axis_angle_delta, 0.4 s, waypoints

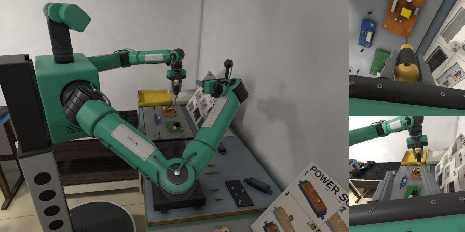R 563 -258 381, 8 99 -14, 100 -8 0, 49. L 649 126 204, 1 0 -100, 99 -12 1, 33. Base. Camera -14 -1014 684, 45 78 -45, 87 -49 3

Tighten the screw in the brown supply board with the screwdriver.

right position: 0.0 0.0 0.0; rotation: 0.26 -0.85 0.46 0.3
left position: 0.0 -0.1 -0.6; rotation: 0.05 0.07 -1.00 1.4; gripper: 0.0
base: 0.0 0.0 0.0
